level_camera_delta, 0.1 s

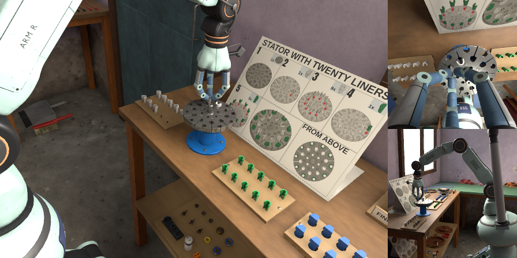R 77 426 738, 1 100 0, 4 0 -100, 6, tips 0 -10 146, 11 5 146, -11 5 146. Base. Camera 568, 4 60 80, 100 -7 0

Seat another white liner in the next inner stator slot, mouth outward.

R499502500500497500494t500500499i497498498m504498498 B500500500
